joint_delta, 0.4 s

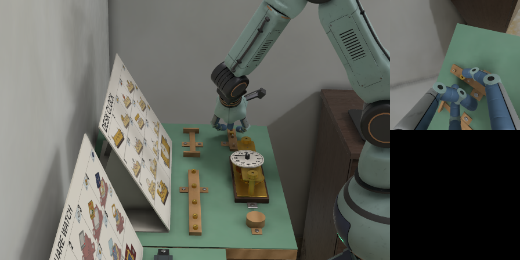R joints 18 15 127 -60 39 -46, 307 -268 845, -11 -60 -80, 14 78 -61, 35, tips 0 28 102, 21 12 147, -20 12 147. Torso joints 166. Base. Camera 470 1387 1687, -3 -89 -46, -100 2 4

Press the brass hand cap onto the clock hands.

R602475469815416124501t500500499i500500500m500500500 B500500500
